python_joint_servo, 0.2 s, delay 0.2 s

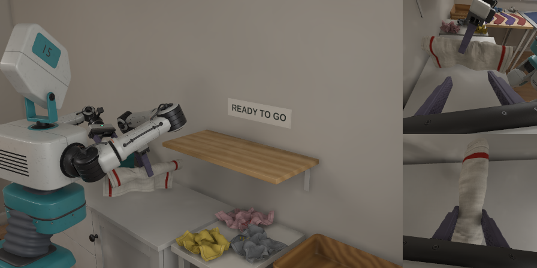R joints 116 30 -110 113 -93 76 106, 476 -113 172, 35 -6 -94, -38 -92 -8, 50. L joints 75 41 -66 77 -51 81 -60, 496 82 216, -21 -81 -55, -98 14 17, 85. Torso joints 302. Base. Camera -827 -1206 839, 81 51 -29, 53 -85 -1
right.servo_j([2.018, 0.520, -1.916, 1.976, -1.622, 1.322, 1.851])
right.gripper.move(0.050)
left.servo_j([1.307, 0.719, -1.158, 1.346, -0.891, 1.419, -1.042])
left.gripper.move(0.085)
torso.move(0.302)
base.move(0.000, 0.000, 0.000)

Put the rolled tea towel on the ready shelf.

right.servo_j([2.027, 0.522, -1.904, 1.973, -1.611, 1.327, 1.846])
right.gripper.move(0.040)
left.servo_j([1.306, 0.720, -1.158, 1.347, -0.891, 1.419, -1.042])
